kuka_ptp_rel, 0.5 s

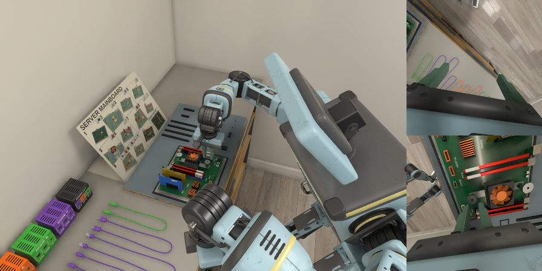R joints 113 65 -76 124 -88 98 -1, 418 -294 94, 0 0 -100, 87 -49 0, 21. L joints 155 33 -102 83 119 -101 50, 526 199 299, 0 0 -100, 0 100 0, 110. Torso joints 376. Base. Camera 585 462 947, -14 -71 -69, -98 18 0

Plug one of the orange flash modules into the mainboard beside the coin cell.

R: PTP_REL {A1 -5.18, A2 19.63, A3 1.53, A4 0.72, A5 -0.93, A6 -4.43, A7 -18.85}
L: PTP_REL {A1 -0.05, A2 -0.02, A3 -0.02, A4 -0.11, A5 -0.02, A6 0.00, A7 -0.09}
